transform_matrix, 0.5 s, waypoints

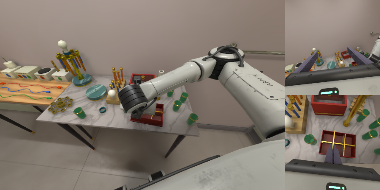R 420 -107 65, 42 -23 -88, -48 -88 0, 2. L 390 246 480, 81 -53 -25, -55 -83 -1, 128. Base. Head -17 46. Camera 147 -24 477, 67 -21 -72, -30 -96 0
right matrix: 0.772 -0.481 0.415 0.420 -0.423 -0.877 -0.229 -0.107 0.474 0.001 -0.880 0.065; gripper: 0.002
left matrix: 0.202 -0.555 0.807 0.390 -0.152 -0.832 -0.534 0.246 0.968 -0.015 -0.252 0.480; gripper: 0.128
base: 0.000 0.000 0.000
head: -0.301 0.800

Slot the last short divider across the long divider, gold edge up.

right matrix: 0.776 -0.481 0.408 0.419 -0.425 -0.876 -0.227 -0.107 0.467 0.003 -0.884 0.049; gripper: 0.000
left matrix: 0.203 -0.555 0.807 0.391 -0.152 -0.832 -0.534 0.246 0.967 -0.014 -0.253 0.480
